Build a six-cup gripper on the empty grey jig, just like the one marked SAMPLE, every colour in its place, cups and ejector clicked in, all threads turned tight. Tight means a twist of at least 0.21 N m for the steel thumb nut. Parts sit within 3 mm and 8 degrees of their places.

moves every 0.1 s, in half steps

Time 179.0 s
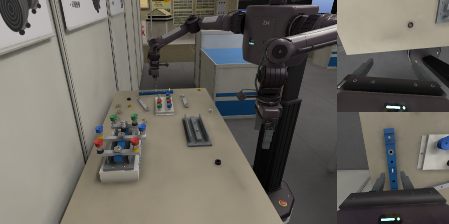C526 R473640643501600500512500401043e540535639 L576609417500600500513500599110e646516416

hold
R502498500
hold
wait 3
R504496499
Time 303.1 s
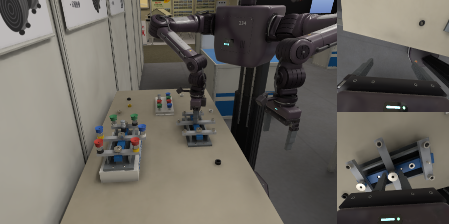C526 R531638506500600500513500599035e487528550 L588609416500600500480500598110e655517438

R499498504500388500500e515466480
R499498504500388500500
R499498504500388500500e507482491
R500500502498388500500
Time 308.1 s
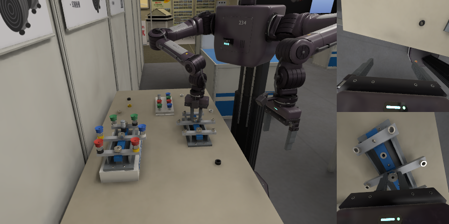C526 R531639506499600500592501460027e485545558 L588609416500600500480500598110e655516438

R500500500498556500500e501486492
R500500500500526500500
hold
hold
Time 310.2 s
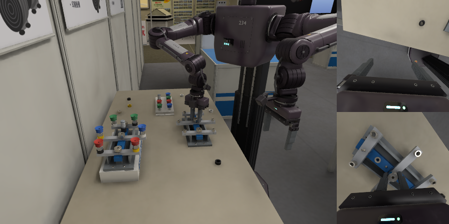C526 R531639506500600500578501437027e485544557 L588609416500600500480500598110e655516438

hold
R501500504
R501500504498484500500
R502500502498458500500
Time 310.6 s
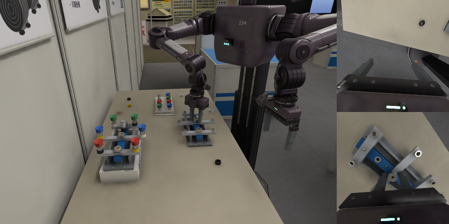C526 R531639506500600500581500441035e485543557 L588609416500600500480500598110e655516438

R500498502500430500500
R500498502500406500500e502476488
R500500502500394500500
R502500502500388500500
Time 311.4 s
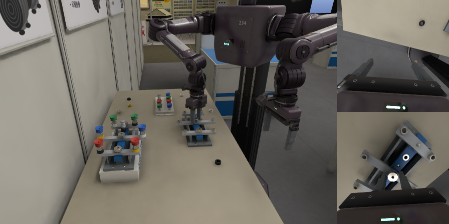C526 R531639506500600499563500578035e486532553 L588609416500600500480500598110e655516438

R500500502500388500500e511470481
R499498504500388500500
R502498502500388500500e511464483
R502498502500388500500
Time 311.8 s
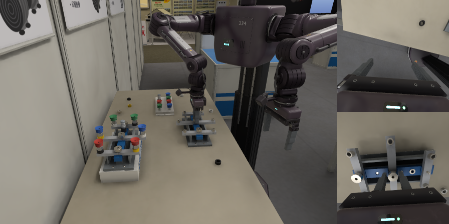C526 R531639506501600500483500599035e488525549 L588609416500600500480500598110e655516438

R500498502498388500500
R499498504498388498500e509486491
R499498504500386500500e505496495
R499500504500388500500e503500496
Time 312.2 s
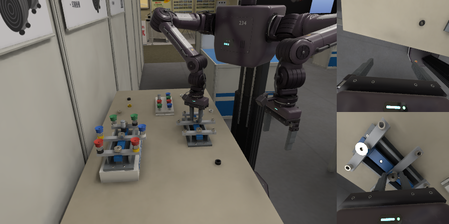C526 R531638506501600501414500551035e490521547 L588609416500600500480500598110e655516438

R502500502500388500500e500504498
R500498502500388500500
R499498504500388500500e503500496
R499498504500388500500e498504502
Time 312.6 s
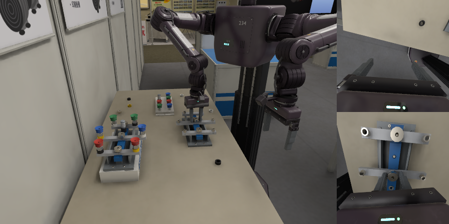C526 R531638506500600501405500468035e491521546 L588609416500600500480500598110e655516438

R500500502500388498500e500504498
R500500502500388498500e503502496
R500500502500396500500e503500496
R501500504498414500500
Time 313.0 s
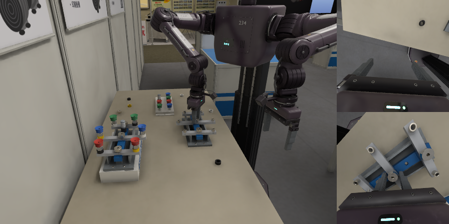C526 R531639506500600501460501409035e491521546 L588609416500600500480500598110e655516438

R501498504498442500500e500498500
R500498502500472500500
hold
hold
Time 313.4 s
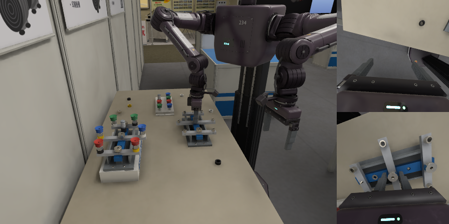C526 R531639506499600501486501401035e491520545 L588609416500600500480500598110e654516438

hold
R502498502500502500465
hold
hold
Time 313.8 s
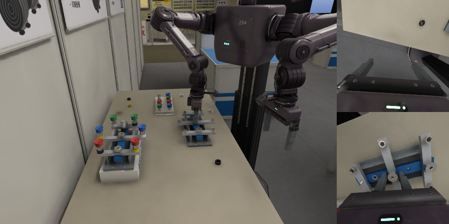C526 R531639506499600501485501401035e491520545 L588609416500600500480500598110e654516438

hold
hold
hold
hold
hold
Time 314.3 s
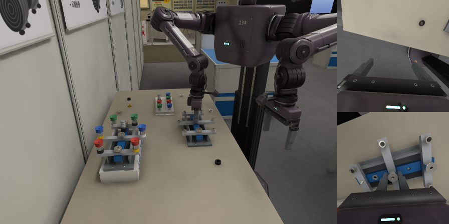C526 R531639506499600501485501401027e491521545 L588609416500600500480500598110e654516438

R500500502498512500500
R500500502498540500500
R500500502500568500500
R500500502500592500500
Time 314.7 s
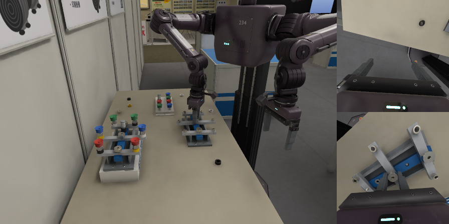C526 R531639506500600501450501414027e490523547 L588609416500600500480500598110e654516438

R499500504500608500500
R499500504500612500500
R501500504500612500500
R501500504500612500500
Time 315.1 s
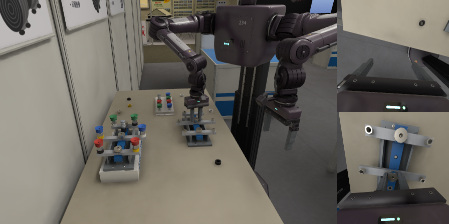C526 R531639506501600501402501481027e487531551 L588609416500600500480500598110e655516438

R501500504500612500500
R502500502500612500500e497526510
R502500502500612500500
R502500502500612500500
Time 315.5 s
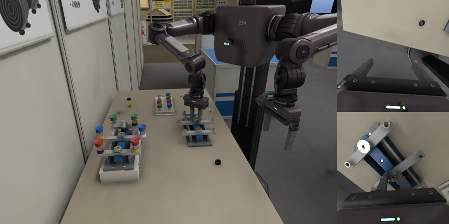C526 R531639506501600500421501562027e485537555 L588609416500600500480500598110e655516438

R502500502500612500500
R502500502500614500500
R502500502500614500500e500508502
R502500502500612500500e501496496
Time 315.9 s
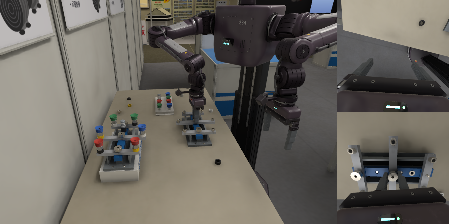C526 R531639506501600499496501600027e485542557 L588609416500600500480500598110e655516438

R502500502500612500500e503502496
R502500500500612500500e503500494
R502500500500612498500e503502496
R502500500500612498500e503498494
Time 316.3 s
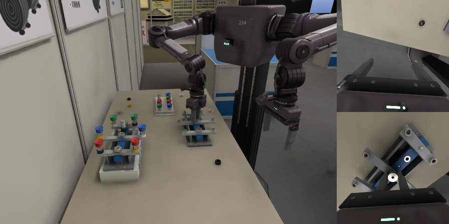C526 R531639506500600499573501568027e485542557 L588609416500600500480500598110e655516438

R502500500500612500500e500502498
R502500500500612500500e503496492
R502500500500614500500
R502500500500614500500e501520504
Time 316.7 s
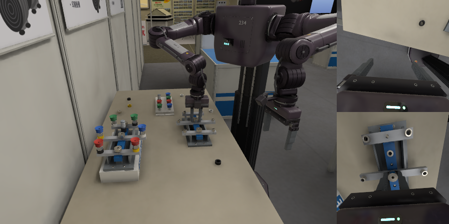C526 R531639506499600500599501489027e485543556 L588609416500600500480500598110e654516438

R500500500498604500500
R500500500498586500500
R500500500498560500500e502510502
R500500500498528500500
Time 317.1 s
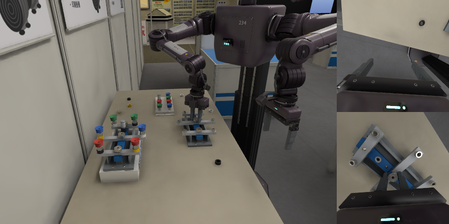C526 R531639506499600500578501438027e485547558 L588609416500600500480500598110e655516438

hold
hold
R500500500500500500510
R500500500500500500508
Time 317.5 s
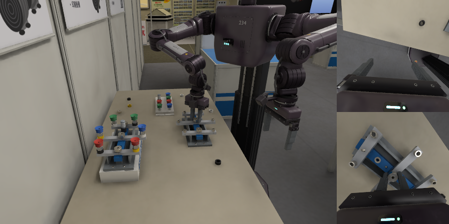C526 R531639506499600501578501437027e485547558 L588609416500600500480500598110e654516438

hold
hold
hold
hold
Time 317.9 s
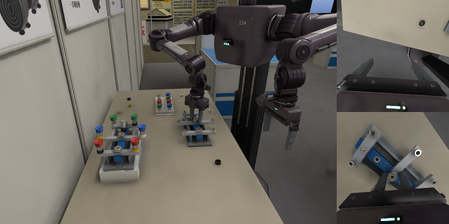C526 R531639506499600500578501437035e485547558 L588609415500600500480500598110e654516438

R501498504498496500500
R501498504498474500500
R499498504500446500500
R499500504500418500500
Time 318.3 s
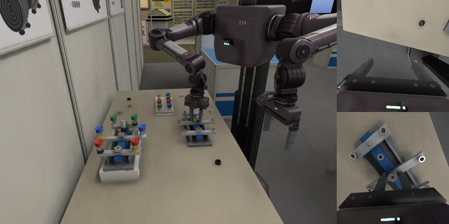C526 R531639506500600500592500462035e485546558 L588609416500600500480500598110e655516438

R500500502500400500500e500472488
R500498502500392500500
R500498502500390500500
R502498502500390500500
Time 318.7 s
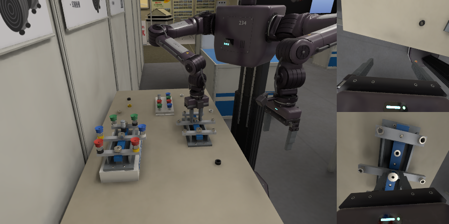C526 R531639506500600500591500542035e485540556 L588609416500600500480500598110e655516438

R502498502500390500500e504470484
R500498502498390500500
R500498502500390500500
R501500504500390500500e506470485
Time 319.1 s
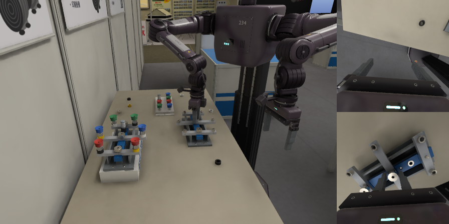C526 R531639506500600500529500596035e486534553 L588609416500600500480500598110e655516438

R501500504500390498500
R500498502500390500500
R500498502498390500500e513470482
R499498504500390500500
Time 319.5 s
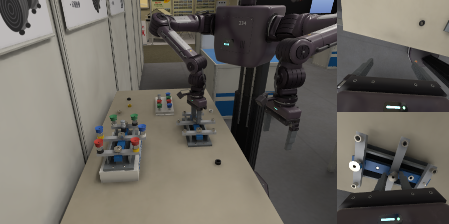C526 R531639506501600500448500586035e488527549 L588609416500600500480500598110e655517438

R499498504500390500500
R500498502500390500500
R502500502500390498500e510486487
R500498502500392498500e503500496
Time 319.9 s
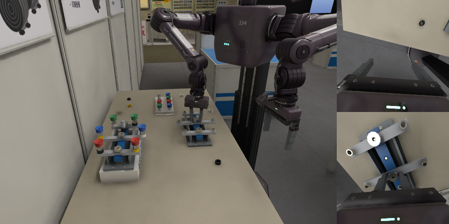C526 R531639506501600501402500518035e491522546 L588609416500600500480500598110e655516438

R499500504500390500500e500500498
R499500504498390500500e500504500
R500498502500392500500e503498496
R499498504500406500500e498504502
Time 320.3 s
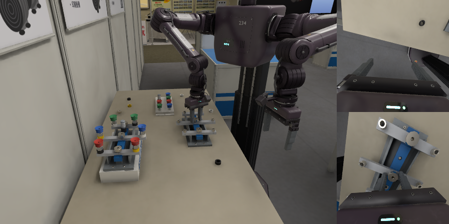C526 R531639506499600501419500441035e491522546 L588609416500600500480500598110e655516438

R500498502500428500500
R501500504500458500500
hold
hold
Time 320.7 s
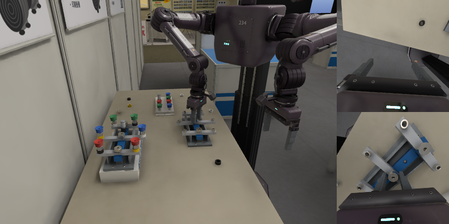C526 R531639506499600501438500422035e491521545 L588609416500600500480500598110e655516438

hold
R500500502500500500465
hold
hold
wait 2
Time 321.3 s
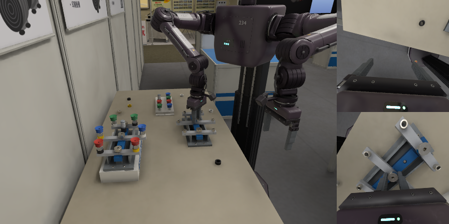C526 R531639506499600501438500422027e491521545 L588609416500600500480500598110e654516438

hold
R500498502500514500500
R500498502500542500500
R500498502498570500500
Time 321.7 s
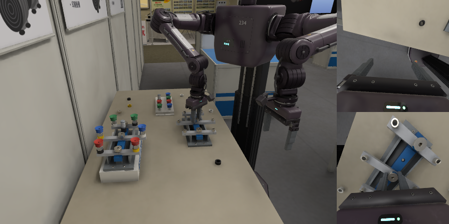C526 R531639506499600501422500437027e490523546 L588609416500600500480500598110e655516438

R502498502498594500500
R502498502500610500500
R502498502500614500500
R502498502498614500500
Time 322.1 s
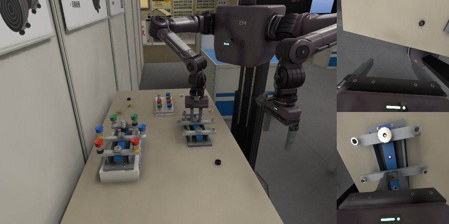C526 R531639506500600501401500515027e487530550 L588609416500600500480500598110e655516438

R502498502498614500500e491530517
R502498502500614500500
R502498502500614500500
R502498502500614500500
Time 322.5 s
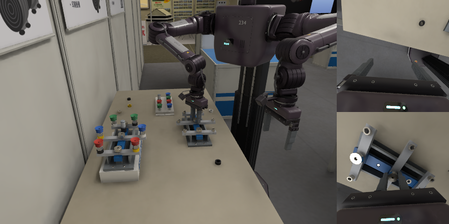C526 R531639506501600500448500585027e485537554 L588609416500600500480500598110e655516438

R502498502500614500500e496524512
R502498502500608500500
R502498502500588500500
R502498502500574500500
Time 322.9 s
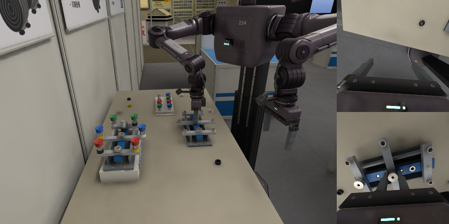C526 R531639506500600499519501598027e485543557 L588609416500600500480500598110e655516438

R502498502500570500500e501494496
R502498500500570500500
R502498502500568500500e500504500
R500498502498568500500
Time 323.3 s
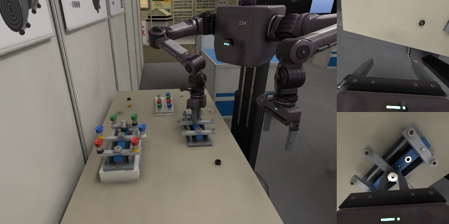C526 R531639506500600499565500576026e485543557 L588609416500600500480500598110e655516438

R500498502498570500500e500494498
R500498502500570500500
R500498502500570500500e500502500
R499498504500566500500e501490494
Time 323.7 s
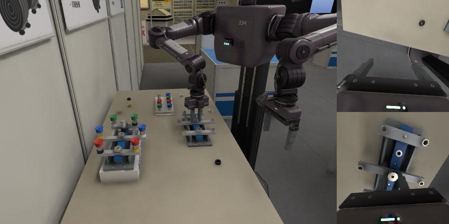C526 R531639506500600499594501534027e485543557 L588609416500600500480500598110e655516438

R499500504500554500500e501486492
R501500504500542500500
R502498502500528500500
R502498502500518500500
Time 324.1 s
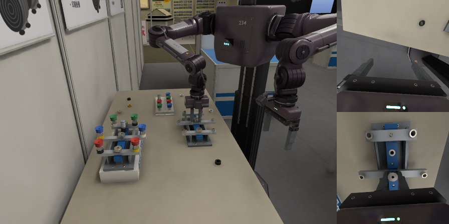C526 R531639506500600500600500508026e485542556 L588609416500600500480500598110e655516438

hold
R501498504498506500500
hold
hold
R501498504500502500515
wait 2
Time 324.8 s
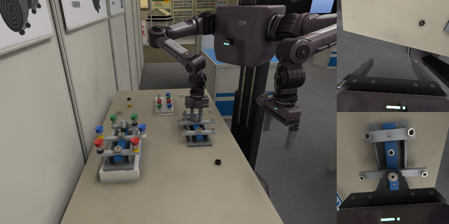C526 R531639506499600499600501505026e485542557 L588609416500600500480500598110e655516438

hold
hold
hold
R497494504
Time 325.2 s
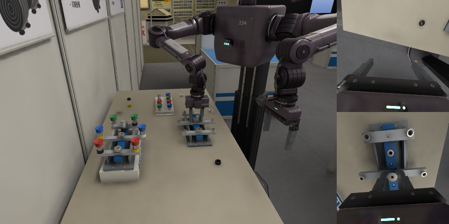C526 R531639506500600499600501505041e485542557 L588609416500600500480500598110e655516438

R493480503e498484500
R480468511500502500500e488456510
R453462527500508500500e478450537
R429468542500516500500e472466566
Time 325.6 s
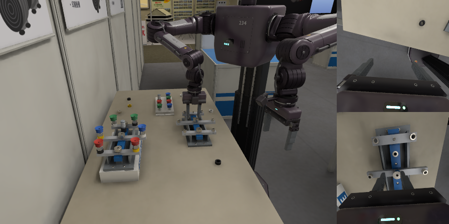C526 R526633508499600499600501502041e482535561 L588609415500600500480500598110e655516438

R411484553500528500500e470484589
R399498555500536500500e475492595
R396506557500540500500e484496593
R398508557502540500500e492496582
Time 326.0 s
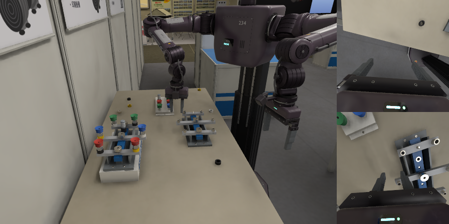C526 R504632520499600499597500476041e477532582 L588609416500600500480500598110e655516438

R400506558502540500500e496496578
R399506555500540500500e501496571
R399506555500540500500e505500561
R396506557500540500500e508510556
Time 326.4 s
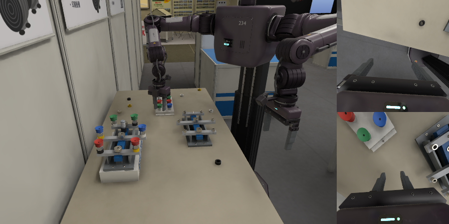C526 R482633532500600500585500448041e477531598 L588609416500600500480500598110e655516438

R398508557500540500500
R398508557500540500500
R399506555500538500500
R399506555500538500500
